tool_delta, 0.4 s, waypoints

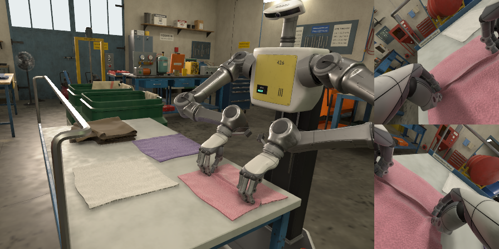R 109 419 865, -2 100 -1, -84 -2 -55, 0, tips 18 47 131, 24 63 135, 6 64 134, -11 60 131. L 215 420 699, -2 100 -1, 84 2 54, 2, tips 18 -46 131, 23 -63 134, 6 -65 134, -11 -61 131. Base. Camera 1236, 1 26 96, 100 -4 0

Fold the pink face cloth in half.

R501500496501500501499t503527486i497480492m499490496r500499500 L499501498498499500498t503472485i498519493m500510496r500500500 B500500500
